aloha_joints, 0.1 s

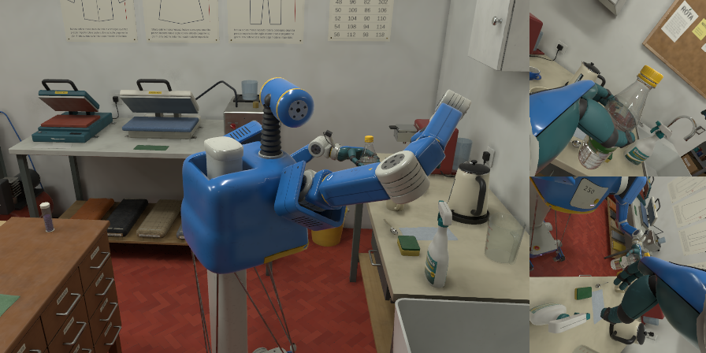R joints 147 99 -120 105 -35 80 103, 447 -279 370, 34 -4 -94, -18 98 -11, 52, tips 15 13 124, 21 80 126, 4 80 125. L joints 23 43 -13 134 63 -46 85, 481 23 251, -6 -98 -18, -100 6 0, 51, tips 15 -12 124, 21 -78 125, 4 -80 125. Torso joints 615. Base. Camera -589 -1236 896, 41 82 -40, 89 -45 0
[0.406, 0.750, -0.233, 2.337, 1.108, -0.805, 1.492, 0.53, 0.015, -0.012, 0.124, 0.021, -0.078, 0.125, 0.004, -0.080, 0.125, 2.572, 1.728, -2.094, 1.832, -0.616, 1.390, 1.804, 0.54, 0.015, 0.013, 0.124, 0.021, 0.080, 0.126, 0.004, 0.080, 0.125, 0.615, 0.000, 0.000, 0.000]

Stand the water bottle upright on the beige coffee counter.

[0.405, 0.752, -0.230, 2.340, 1.108, -0.807, 1.495, 0.38, 0.019, -0.043, 0.118, 0.021, -0.057, 0.121, 0.004, -0.068, 0.122, 2.574, 1.728, -2.094, 1.834, -0.617, 1.391, 1.807, 0.54, 0.015, 0.014, 0.124, 0.021, 0.080, 0.126, 0.004, 0.080, 0.126, 0.615, 0.008, -0.006, -0.105]
